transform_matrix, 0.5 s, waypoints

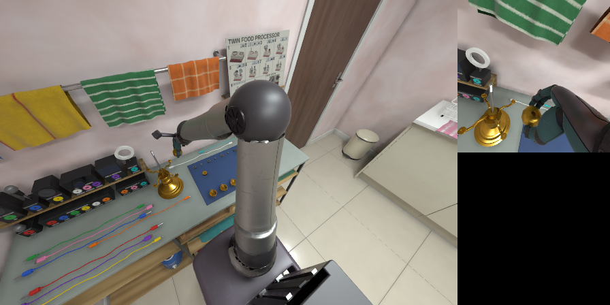R 568 66 1115, 6 27 -96, 98 -21 0, 38, tips 15 20 124, 24 73 125, 6 73 125, -10 43 56, -22 42 51. Base. Camera 10 113 1655, 58 -35 -74, -52 -86 0
matrix: 0.198 0.978 0.059 0.568 0.940 -0.207 0.270 0.066 0.276 0.002 -0.961 1.115; gripper: 0.038; thumb: 0.015 0.020 0.124; index: 0.024 0.073 0.125; middle: 0.006 0.073 0.125; ring: -0.010 0.043 0.056; little: -0.022 0.042 0.051
base: 0.000 0.000 0.000

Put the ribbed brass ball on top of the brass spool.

matrix: -0.035 0.999 -0.004 0.597 0.958 0.034 0.286 0.167 0.286 0.006 -0.958 1.189; gripper: 0.024; thumb: 0.016 0.038 0.120; index: 0.023 0.064 0.123; middle: 0.006 0.064 0.122; ring: -0.010 0.043 0.055
base: -0.001 0.000 0.000
